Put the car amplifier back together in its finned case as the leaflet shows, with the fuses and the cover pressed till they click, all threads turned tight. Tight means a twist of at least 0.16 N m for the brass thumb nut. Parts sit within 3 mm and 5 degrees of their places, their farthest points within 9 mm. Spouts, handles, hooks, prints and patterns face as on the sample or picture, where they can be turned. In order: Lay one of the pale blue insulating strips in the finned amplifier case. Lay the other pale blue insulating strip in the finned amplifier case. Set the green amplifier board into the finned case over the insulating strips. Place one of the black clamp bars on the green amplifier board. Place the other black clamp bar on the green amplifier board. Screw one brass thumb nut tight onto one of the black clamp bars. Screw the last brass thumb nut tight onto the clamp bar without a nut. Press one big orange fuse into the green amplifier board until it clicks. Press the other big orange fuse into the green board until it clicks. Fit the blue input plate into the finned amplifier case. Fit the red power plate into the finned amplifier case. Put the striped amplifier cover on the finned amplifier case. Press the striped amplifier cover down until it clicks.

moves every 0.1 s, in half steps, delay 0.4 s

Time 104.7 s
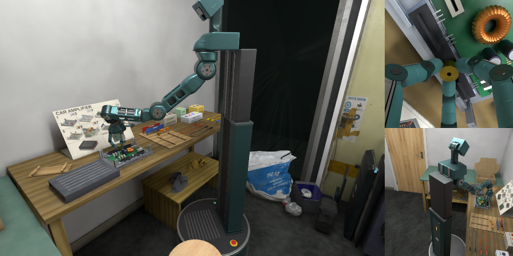C521 R388631524500600500481500402020t500482652i516509652m484509652e451575516

Rt500499500m500500499
R498500499m500500499
R498498499
R500492500
R500486500500492500500t500502500i499499500m502499500
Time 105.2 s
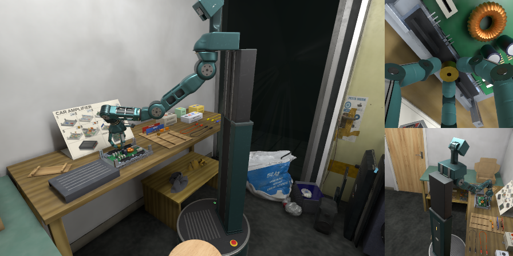C521 R388631524500600500477500403025t500479652i518510652m482511653e450573516

R500480500500454500500t500504500i497498500m503498500
R501478498500416500500t500504500
R503486499500398500500t500504500i497498500m503498500
R503494499500394500500t500504500i497498500m503498500
R502500501500394500500i497498500m503498500
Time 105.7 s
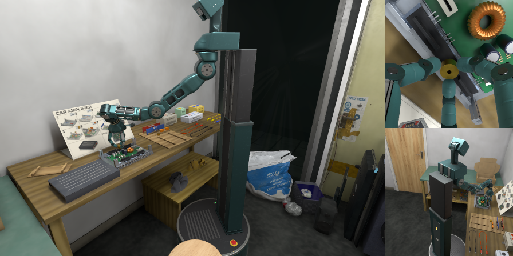C521 R388629524500600500479500402025t500480652i518510652m482510652e450573516

R499502502500392500500t500499500i499500500m501500500
R501504503502392501500t500503499i496498498m504498498
R501506503501400503500t500501500i499499500m501499500
R501504503499438502500t500501499i498499499m502499499
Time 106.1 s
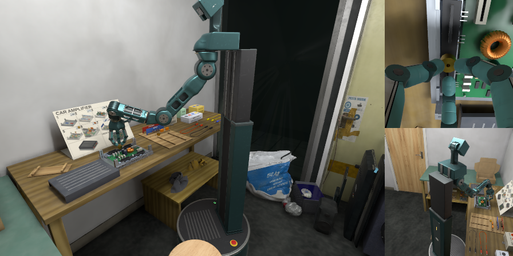C521 R388626523500600499556499417014t500486652i514508652m486508652e462586518

Rt500504498i495497498m505497498
R500502500500498500500t500507497i491495495m509495495
Ri492495496m508495496
Rt500496502i504502503m496502503
